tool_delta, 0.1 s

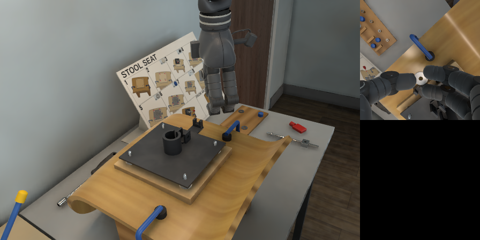R 58 352 598, 1 100 2, 17 1 -99, 8, tips 0 -17 159, 15 14 160, -15 14 160. Base. Camera 625, -4 54 84, 100 7 0

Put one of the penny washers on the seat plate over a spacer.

R477544510499500500492t500503498i500498499m500498499 B500500500
